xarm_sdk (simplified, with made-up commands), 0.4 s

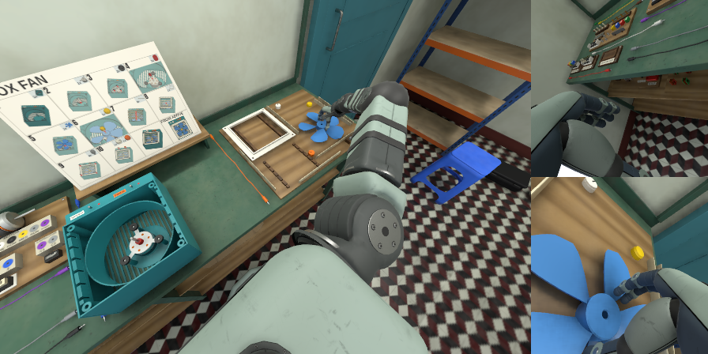R 423 -720 43, 1 0 -100, 85 -52 1, 62, tips 13 2 105, 20 76 105, 6 77 105, -8 34 55. L 141 588 170, 0 0 -100, -63 -78 0, 81, tips 13 10 103, 18 -89 104, 3 -89 105, -11 -90 102. Base. Head -43 57. Camera 104 -48 639, 40 -37 -84, -68 -74 0
right.set_servo_cartesian([423.2, -719.8, 42.7, 179.6, -0.1, 58.6])
right.set_gripper_position(651)
right.move_thumb(12.6, 2.2, 104.7)
right.move_index(20.1, 76.3, 105.3)
right.move_middle(5.8, 76.7, 105.3)
right.move_ring(-8.3, 33.7, 55.4)
left.set_servo_cartesian([140.8, 587.9, 169.6, 180.0, -0.1, -38.9])
left.set_gripper_position(850)
left.move_thumb(12.6, 10.3, 103.3)
left.move_index(17.7, -89.0, 104.3)
left.move_middle(3.4, -89.5, 105.3)
left.move_ring(-10.6, -90.1, 102.1)
base.move(0.0, 0.0, 0.0)
head.move(-42.6, 57.2)

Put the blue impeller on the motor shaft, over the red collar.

right.set_servo_cartesian([423.0, -719.6, 34.7, 179.5, -0.1, 58.6])
right.set_gripper_position(650)
right.move_thumb(13.0, 2.5, 104.7)
right.move_index(20.0, 76.5, 105.3)
right.move_middle(5.8, 76.9, 105.3)
right.move_ring(-8.3, 33.7, 55.5)
left.set_servo_cartesian([140.8, 587.8, 169.7, 179.9, -0.1, -38.9])
